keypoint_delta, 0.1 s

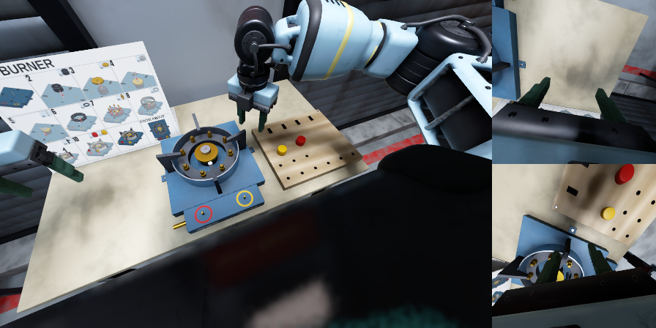R 16 336 349, 0 100 0, 86 0 -51, 52. L -415 317 150, 0 100 0, -93 0 -37, 87. Base. Head -22 58. Camera 454, 0 85 53, 100 0 0

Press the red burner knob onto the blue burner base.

R529499504491499473510499526 L500500500 B500500500 E500500
